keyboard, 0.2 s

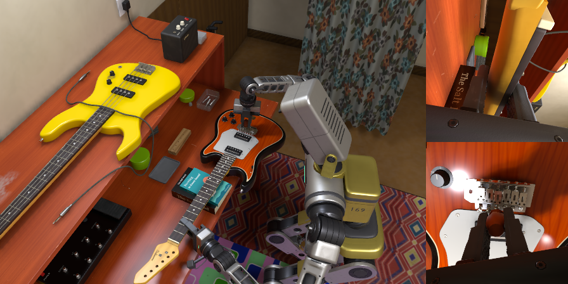R 108 1271 1289, -3 100 -6, 99 2 -15, 17. L -140 1283 800, -68 1 73, 3 -100 5, 22. Base. Camera 1368, -2 73 68, 100 3 0

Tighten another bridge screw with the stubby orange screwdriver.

R> w1 k1 e25 l1 x8 L> x22
